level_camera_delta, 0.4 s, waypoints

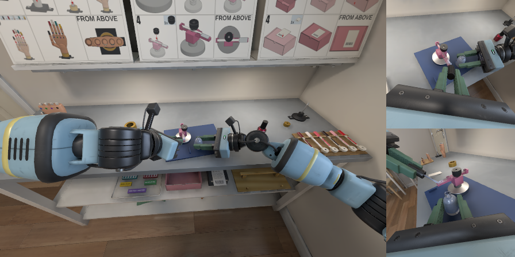R 20 399 347, -92 30 25, 26 -1 97, 32. L -55 331 295, 39 65 65, 86 0 -51, 16. Base. Head -1 43. Camera 1210, 0 68 73, 100 0 0

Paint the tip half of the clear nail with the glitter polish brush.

R500506499499500499489 L512486503485500509492 B500500500 E500499
